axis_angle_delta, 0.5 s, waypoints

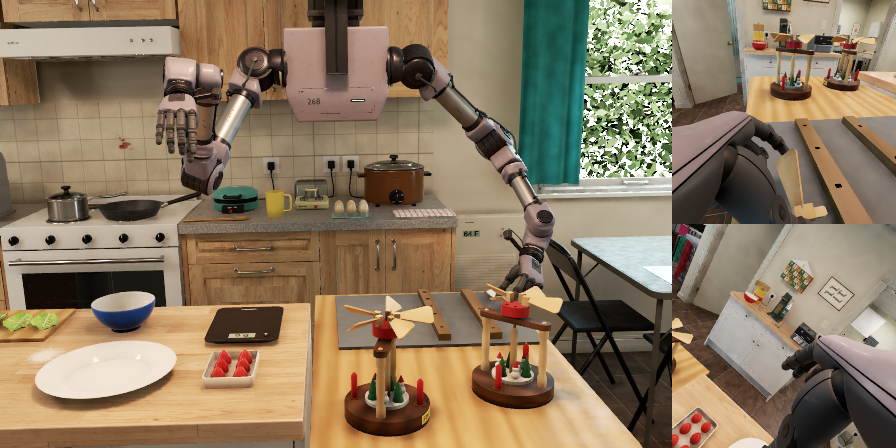R 549 -320 1351, 25 4 -97, 95 16 26, 96, tips 15 -12 123, 26 105 124, 5 106 125, -16 106 122, -40 102 103. L 257 440 913, 12 -61 -78, -99 -12 -5, 49, tips 16 -3 124, 24 -89 126, 5 -44 67, -12 -41 60, -27 -38 54. Base. Camera 1889 -34 1485, -98 1 -21, 2 100 -2

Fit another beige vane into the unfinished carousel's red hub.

left position: 17.3 4.7 6.4; rotation: 0.86 -0.23 -0.45 27.2; gripper: 3.4; thumb: 0.1 -0.5 0.0; index: 0.0 0.5 0.0; middle: 0.0 0.0 0.0; ring: 0.0 0.0 0.0; little: 0.0 0.0 0.0
base: 0.0 0.0 0.0
